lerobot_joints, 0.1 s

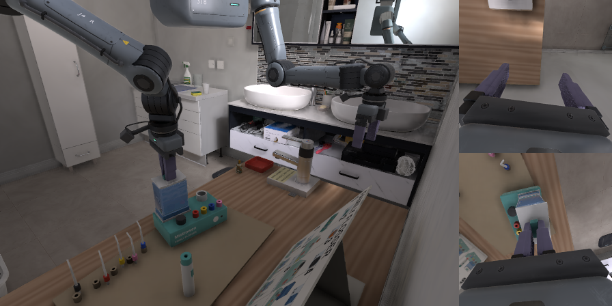R joints 53 68 -98 117 -57 -25 44, 257 -321 986, -8 4 -100, -100 5 8, 12. L joints 15 1 1 85 5 -99 -6, 517 266 1013, 0 0 -100, 0 100 0, 94. Torso joints 671. Base. Camera 823 -595 1320, -69 60 -41, 65 76 0
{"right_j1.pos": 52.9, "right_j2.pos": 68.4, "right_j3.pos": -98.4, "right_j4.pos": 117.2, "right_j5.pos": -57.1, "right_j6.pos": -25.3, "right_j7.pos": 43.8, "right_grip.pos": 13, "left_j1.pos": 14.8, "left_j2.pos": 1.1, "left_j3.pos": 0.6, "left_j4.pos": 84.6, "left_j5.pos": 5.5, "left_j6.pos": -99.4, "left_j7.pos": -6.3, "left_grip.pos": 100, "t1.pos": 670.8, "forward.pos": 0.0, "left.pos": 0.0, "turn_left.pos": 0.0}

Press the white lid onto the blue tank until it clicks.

{"right_j1.pos": 52.2, "right_j2.pos": 68.7, "right_j3.pos": -98.7, "right_j4.pos": 118.0, "right_j5.pos": -55.4, "right_j6.pos": -28.6, "right_j7.pos": 43.4, "right_grip.pos": 0, "left_j1.pos": 14.8, "left_j2.pos": 1.1, "left_j3.pos": 0.7, "left_j4.pos": 84.5, "left_j5.pos": 5.5, "left_j6.pos": -99.4, "left_j7.pos": -6.3, "left_grip.pos": 100, "t1.pos": 670.7, "forward.pos": 0.0, "left.pos": 0.0, "turn_left.pos": 0.0}
